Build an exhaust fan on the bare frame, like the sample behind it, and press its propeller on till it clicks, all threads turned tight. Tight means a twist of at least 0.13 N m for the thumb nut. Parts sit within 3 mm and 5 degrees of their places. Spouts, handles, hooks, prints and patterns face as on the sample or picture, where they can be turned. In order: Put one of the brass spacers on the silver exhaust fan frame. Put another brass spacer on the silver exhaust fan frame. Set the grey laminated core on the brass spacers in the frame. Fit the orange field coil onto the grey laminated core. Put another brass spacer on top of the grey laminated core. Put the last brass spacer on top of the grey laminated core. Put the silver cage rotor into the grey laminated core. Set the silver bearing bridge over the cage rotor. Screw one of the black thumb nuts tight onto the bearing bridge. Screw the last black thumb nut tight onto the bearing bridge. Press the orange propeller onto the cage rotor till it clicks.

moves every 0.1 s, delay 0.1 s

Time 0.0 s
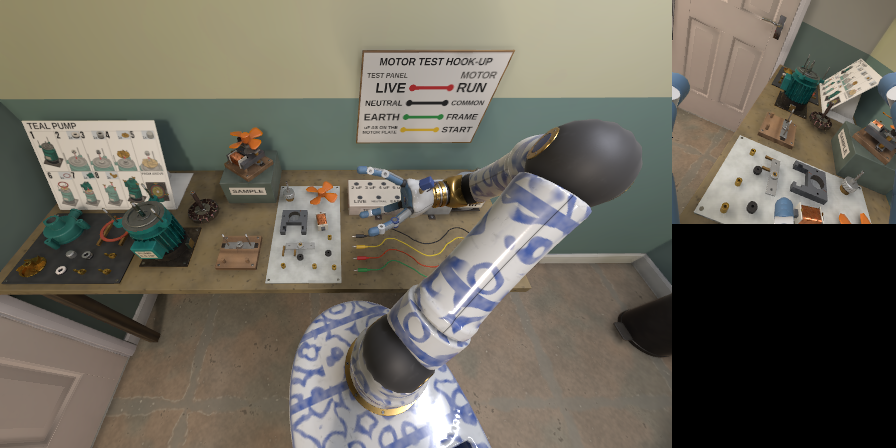C554 R515619351401509489490513599142t500418647i571541647m429541647e565551308

hold
R498501500501499499500t500506500i495497500m505497500
R496504499501499497500t500512500i490494500m510494500
R497504499501499497500t500511500i490494500m510494500
Rt500509499i491495499m509495499
R500500500t500506500i491495500m509495500
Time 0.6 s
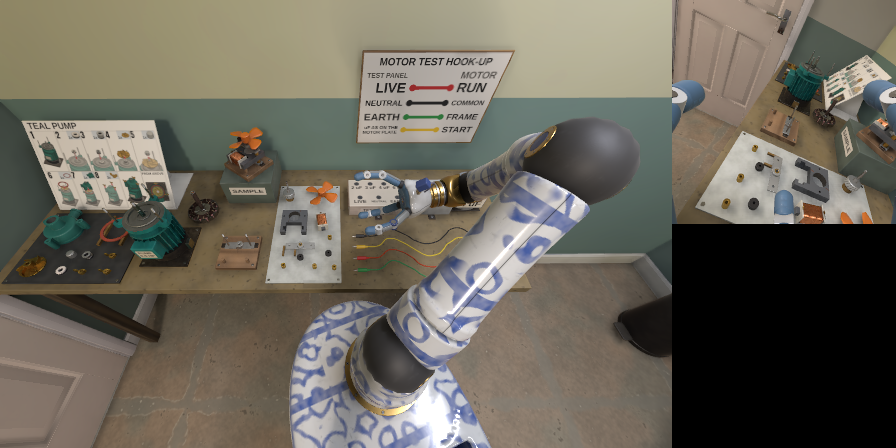C554 R514620351402512487489512599121t500431647i559534647m441534647e564551308

Rt500505500i490495500m510495500
Rt500506500i490494500m510494500
Rt500507500i490494500m510494500
R499500500t500508500i490494500m510494500
R496504499501499496500t500508500i490494500m510494500
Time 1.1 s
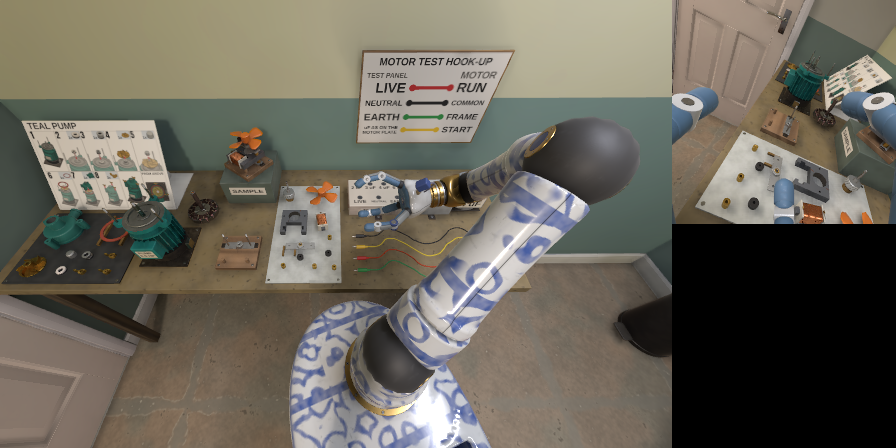C554 R514620351402512487489512599092t500441647i545526647m455526647e564551308

R489513496505496489500t500508500i490494500m510494500
R481525493510492481500t500508500i490494500m510494500
R477536490515487473500t500509500i489494500m511494500e465482500
R480542490521482467500t500510500i489494500m511494500e455478495
R487542493529477463500t500512500i489494500m511494500e450476487
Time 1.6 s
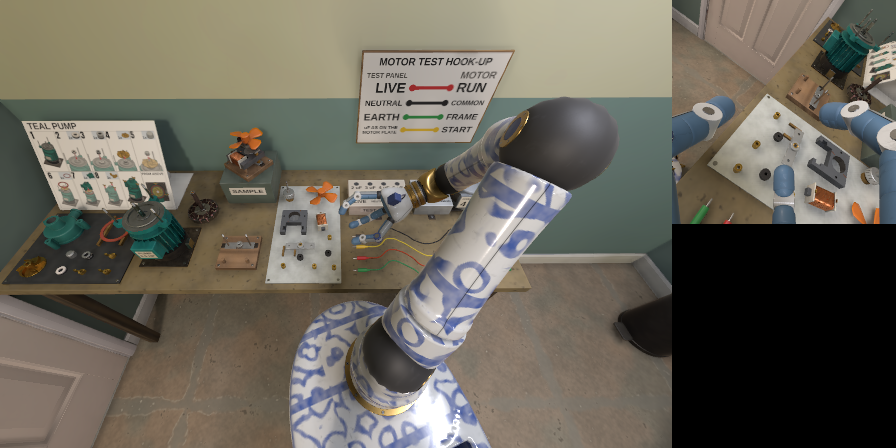C554 R505638347419554477471497596060t500454647i530517647m470517647e549543307

R496535500535473463500t500512500i489494500m511494500e448476478
R502524510539470464500t500512500i490494500m510494500e451478470
R502510520541468467500t500513500i495497500m505497500e457482463
R497495526540468473500t500513500i496498500m504498500e464487460
R491485527536470478500t500504500i497498499m503498499
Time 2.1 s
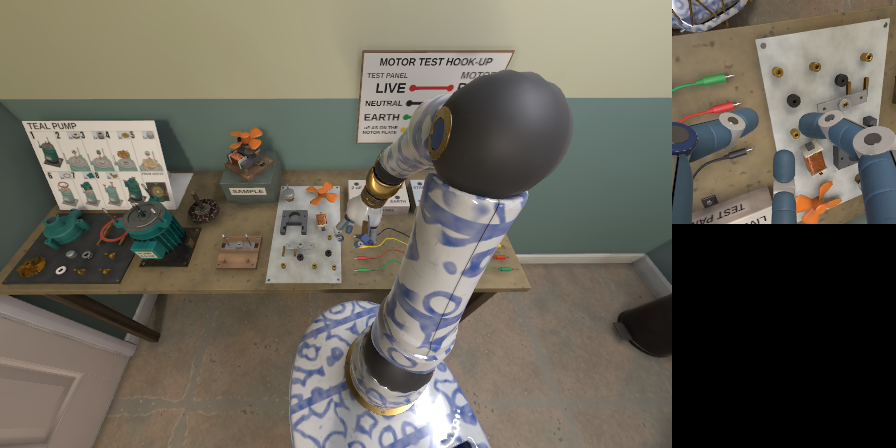C554 R506649355477597507416476549030t500474647i518511647m482511647e525532292

R488481523530475483500t500508497i487492494m513492494
R488483516522482489500t500503500i500499500m500499500
R492489509512490495500t500506498i495497498m505497498
R497495503505496498500t500511496i490495494m510495494
Rt500501501i504503502m496503502
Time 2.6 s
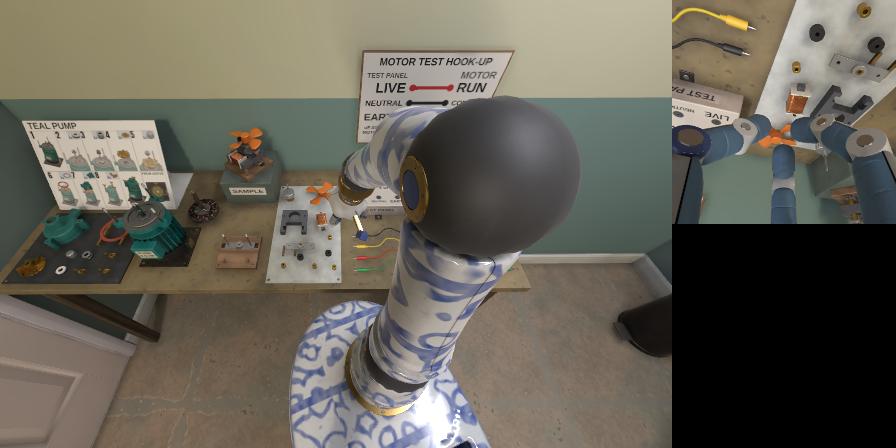C554 R502642363488593536402483514010t500483644i510505644m490505644e519531280

Ri507504503m493504503
hold
R500501500499501500500
R498506502497505501500t500499500
R495512505495511501500
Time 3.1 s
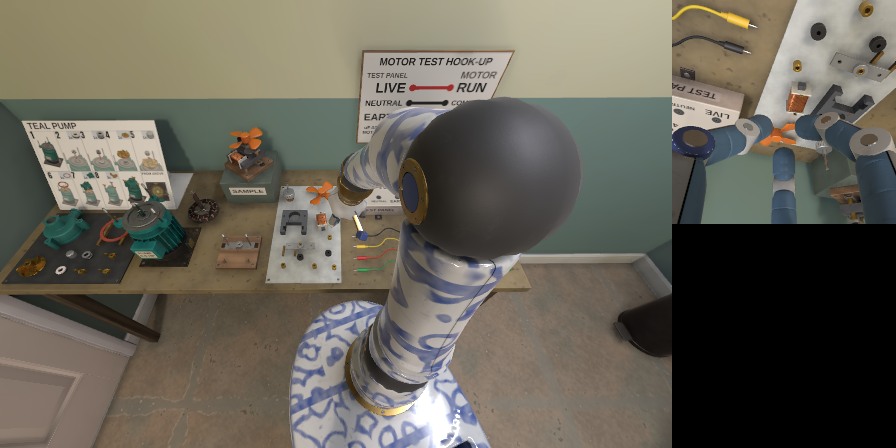C554 R501643364489593534403482517022t500481647i516509646m484509646e520531283

R493522509491519501500
R491531511488525501500
R490535513486528501500e492516555
R489536513486530501500
R490535512487529501500
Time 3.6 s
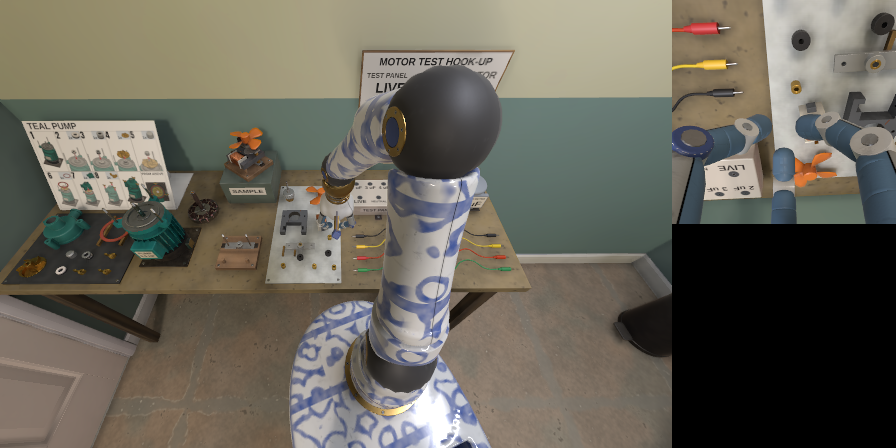C554 R497660369499599515422490562022t500481647i516509646m484509646e518538309

R492532511488526501500
R493524508491520501500
R495516505494513501500
R498509502497507501500
R499505501499503501500
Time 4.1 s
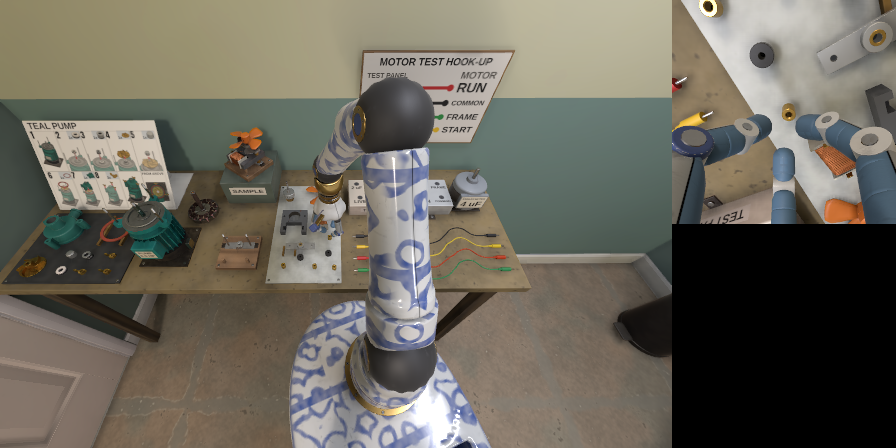C554 R493672372500600499447501585022t500481647i516509646m484509646e514548324

hold
R500500500
hold
hold
R499509502
R499519504501500500500
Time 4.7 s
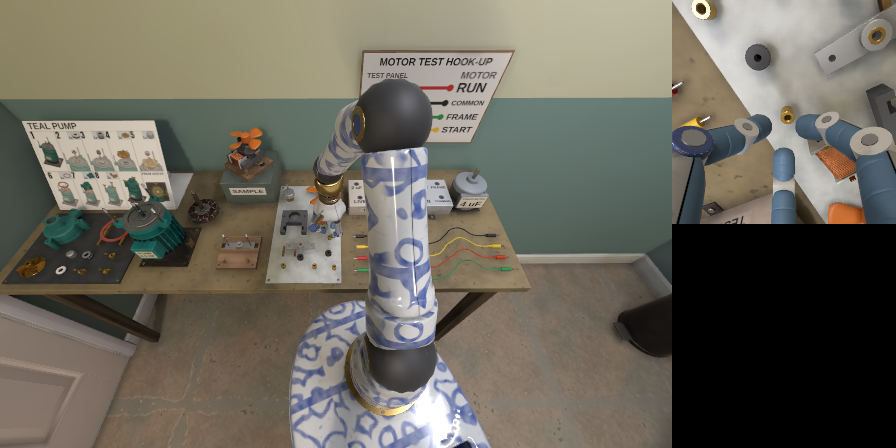C554 R493674373500600499447501585022t500481647i516509646m484509646e514549326

R499521503
R500518500
R500512500
R500507500
hold
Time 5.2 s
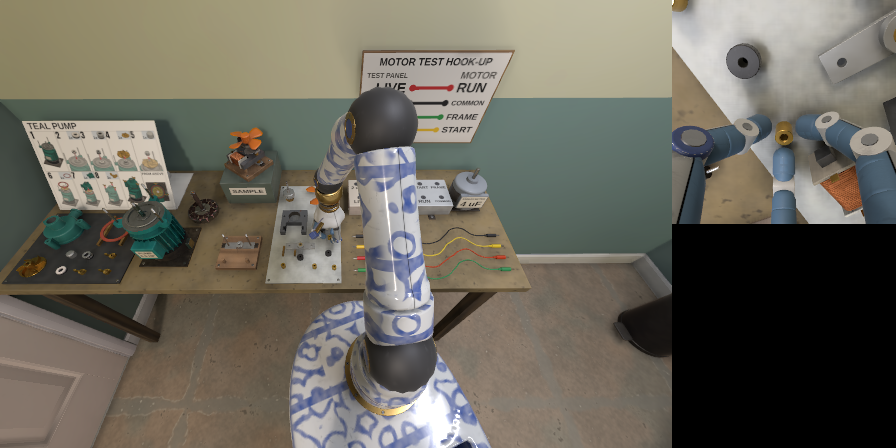C554 R493683374500600499448500585022t500481647i516509646m484509646e512554331

hold
Rt500503500i498499500m502499500
Rt500505500i496498500m504498500
Rt500505500
Rt500505500i496498500m504498500
Rt500502499i497498499m503498499
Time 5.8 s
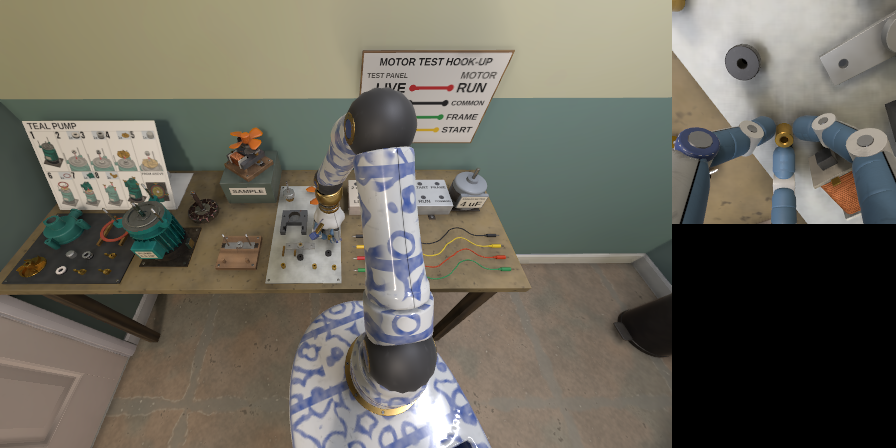C554 R493683374500600499448500585014t500485647i513508647m487508647e512554331

Rt500505498i493496497m507496497
Rt500507496i490494494m510494494
Ri491495495m509495495
hold
hold
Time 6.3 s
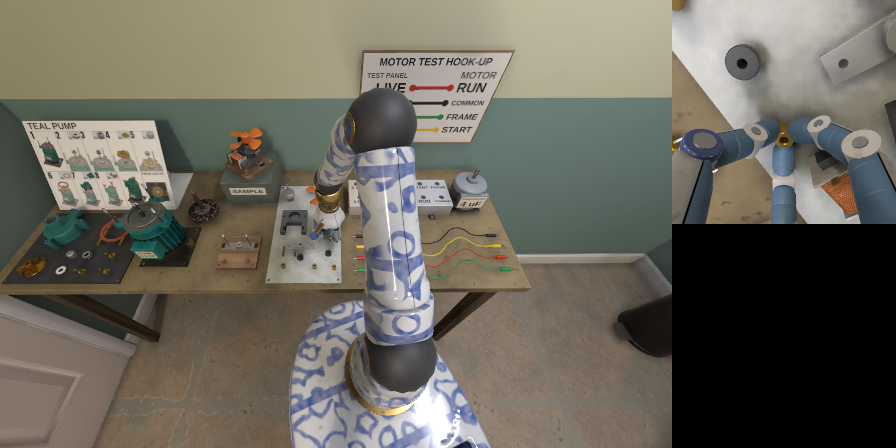C554 R493683374500600499448500585009t500488646i511506646m489506646e512554331

R500489500
R498478500
R486472498
R472470497500501500500
R459475495
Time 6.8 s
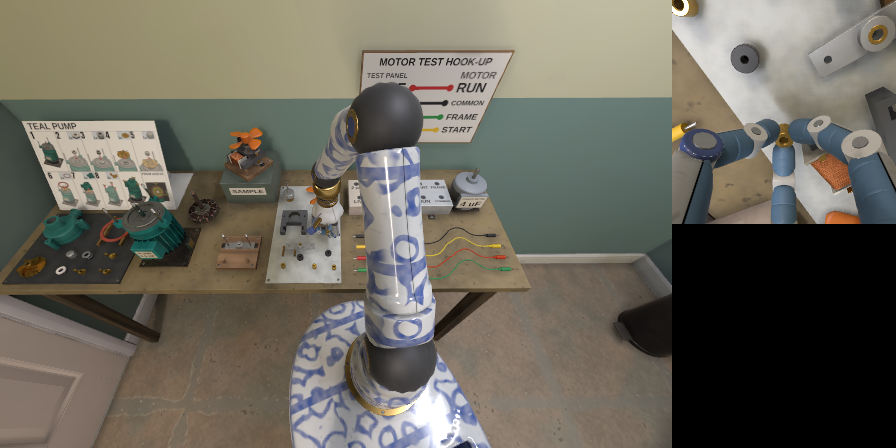C554 R488673373500600500448500585009t500488646i511506646m489506646e511549324

R451483495
R448488494500501500500
R448488494
R448487494
R448487494500501500500
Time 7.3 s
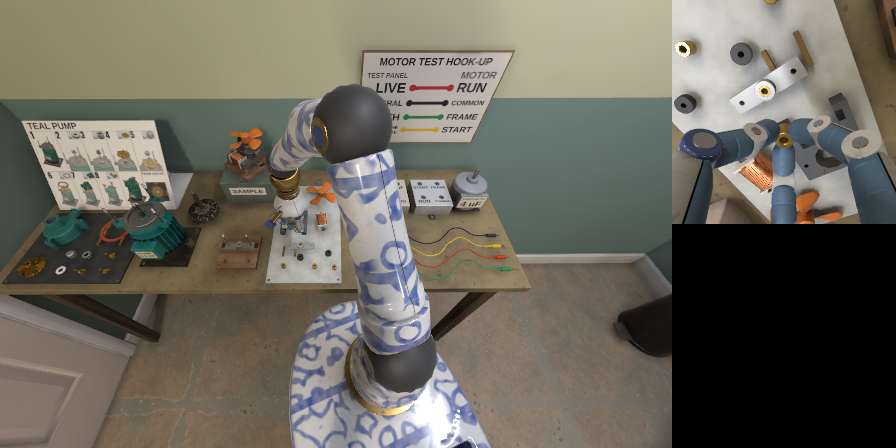C554 R461664371500600500449500586009t500488646i511506646m489506646e498550322

R448488494
R448488493
R448488494500501501500
R448487494
R450488494
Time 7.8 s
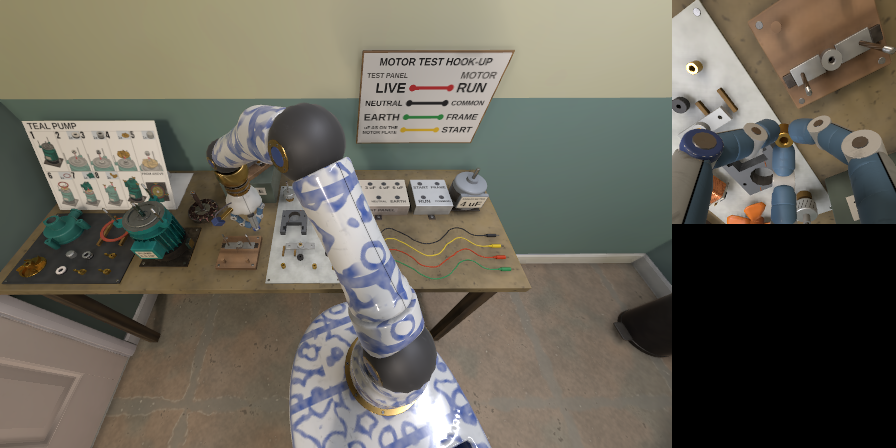C554 R432657368500600500451500587009t500488646i511506646m489506646e484556321

R455490495
R467495496500501500500
R479501497
R490504499i493494495m507495496
R497505500
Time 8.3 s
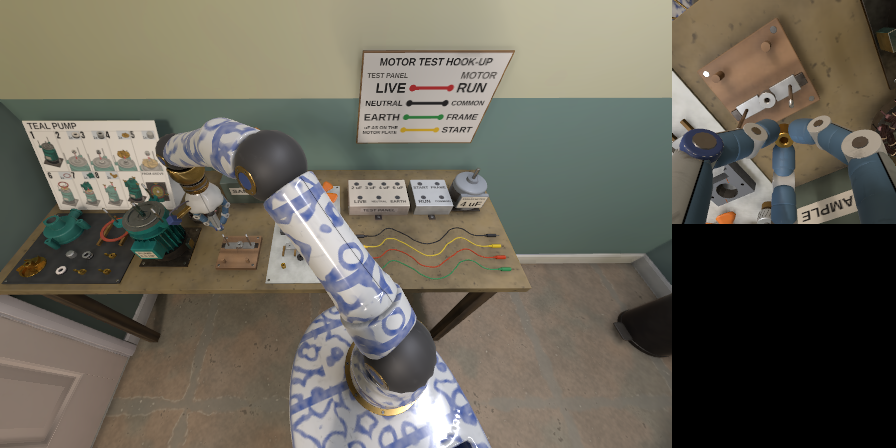C554 R413654365501600500451501587009t500488646i511506646m489506646e474564321

hold
hold
hold
R500506501
R500512501
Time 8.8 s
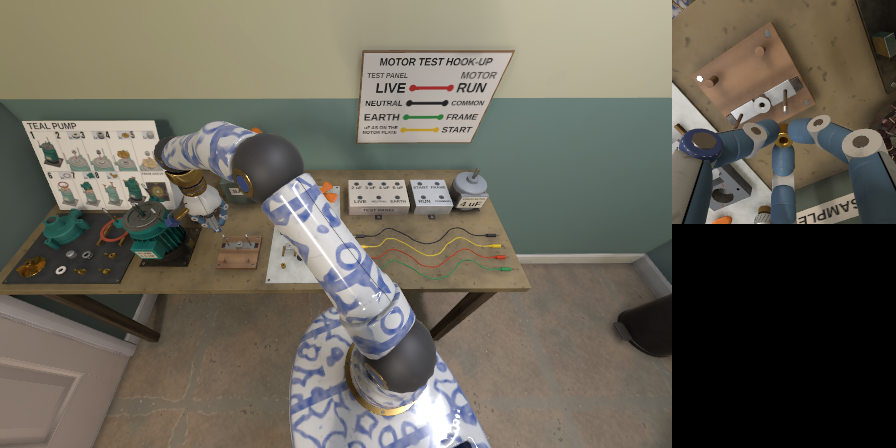C554 R413656365500600500451500587009t500487646i511506645m489506646e474564322

R500514500
R499514500
R499512500
R500511500i493496496m508496496
R501514500
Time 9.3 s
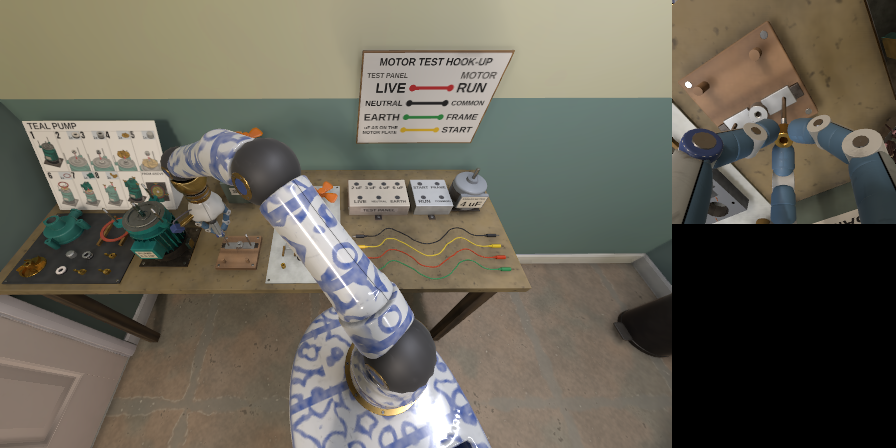C554 R412663366501600500451500587009t500487646i511506645m489506646e472567323

R500518500
R500522500
R500524499
R500522500
R500518500
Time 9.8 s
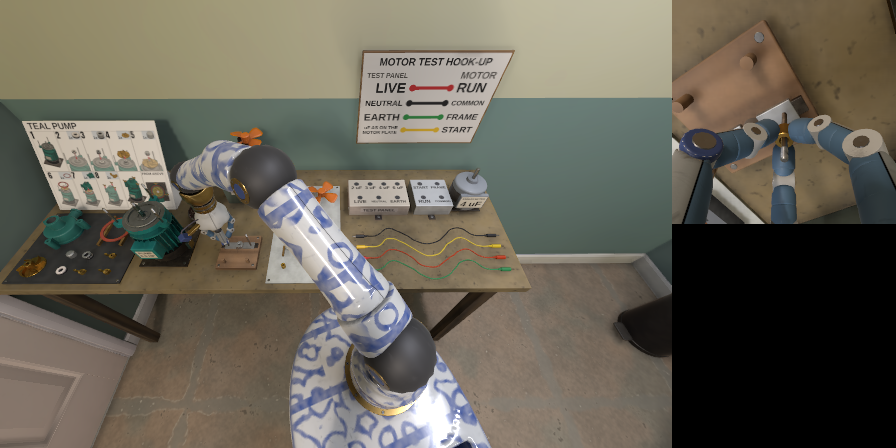C554 R412675366501600500451501587009t500488646i511506645m489506646e470573325

R500511500
R501506500
hold
R500501500
hold
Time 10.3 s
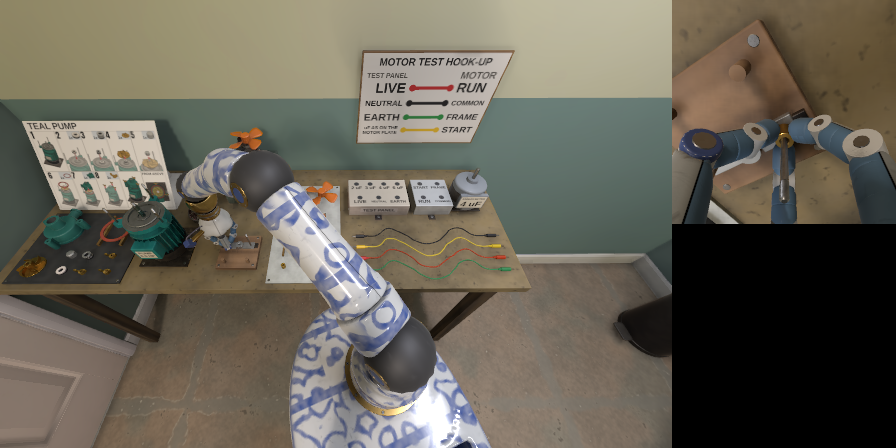C554 R412679366500600500451500587009t500488646i511506645m490506646e469574326

hold
R500500500
hold
hold
hold
R500500500
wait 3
Ri493495497m506495497
Rt500503499i497498499m503498499
Rt500499500i500500499m500501500
Ri501500500m499501500
Rt500498500i501501500
Ri501501500m499500500
hold
hold
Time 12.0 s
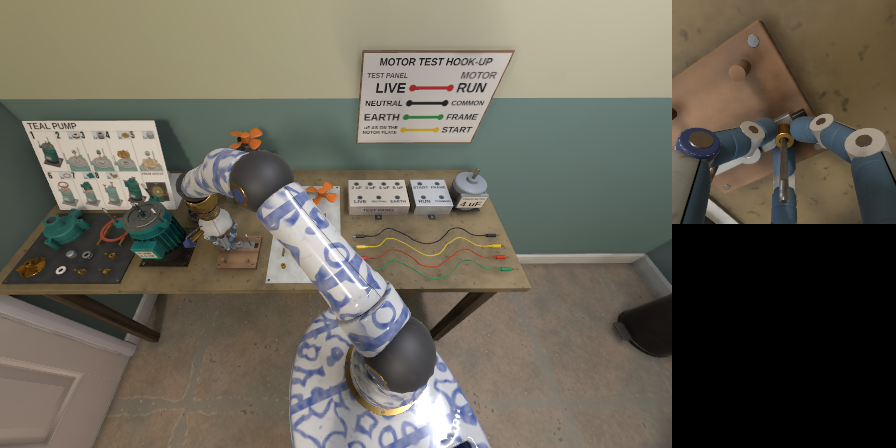C554 R412679366501600500451500587013t500485646i513507646m488507646e469574326

Rm499501500
R500497500t500499500m498501500
R500489500t500498501i501501501
R500478500
R501464500m499501501
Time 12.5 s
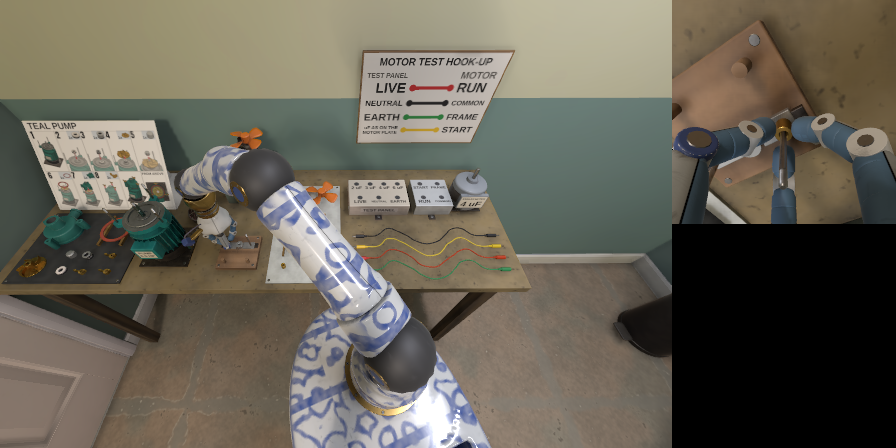C554 R412674366500600500451500587016t500484647i514508646m486508646e470572325

R505456499t500499500
R521464495
R536479491500499500500t500498500i502501500m498501500
R546494488t500498500
R550505487i502501500
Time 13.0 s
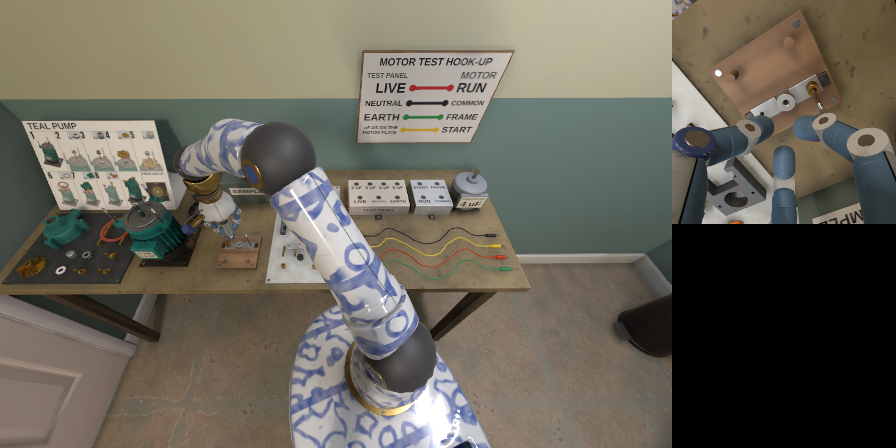C554 R426659362500600501451499587020t500482647i515509646m484509647e482556319

R552509487499499499500
R552509487499498499500
R551509487
R551509487
R552510487500499499500
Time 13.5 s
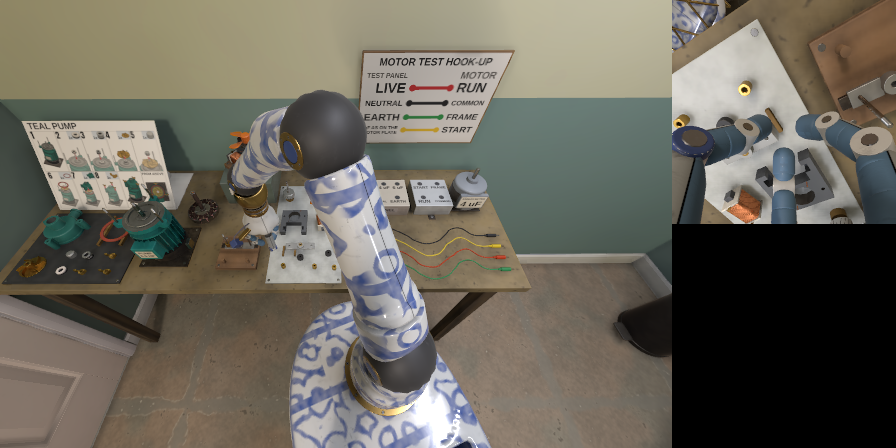C554 R455665354500600500449500586022t500481647i516509646m484509647e496545313

R551509488
R549509488499499500500
R544509489
R532510492500499499500
R518510495
